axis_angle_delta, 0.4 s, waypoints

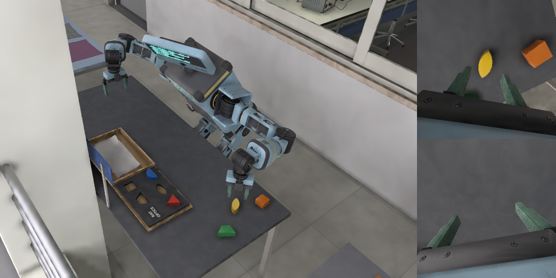R 410 -330 923, 0 1 -100, -100 0 0, 110. L 349 628 885, 0 1 -100, -67 74 1, 59. Base. Camera 1217 1393 2153, -51 -57 -64, -78 62 6

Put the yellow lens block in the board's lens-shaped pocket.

right position: 0.0 0.0 0.0; gripper: 11.0
left position: 0.4 0.0 -5.9; rotation: -0.01 0.10 -0.99 0.8
base: 0.0 0.0 0.0
